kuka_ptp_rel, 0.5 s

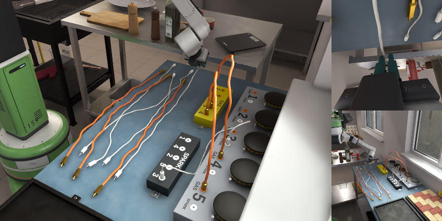R joints -68 81 121 85 -41 -79 50, 742 371 89, 4 68 -73, -100 -1 -7, 11. Torso joints 591. Base. Camera 1152 -726 721, -37 70 -61, 88 48 1

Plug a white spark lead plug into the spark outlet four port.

PTP_REL {A1 -0.84, A2 0.03, A3 -11.57, A4 6.98, A5 -13.73, A6 -2.25, A7 -6.88}
GRIP(0.0)
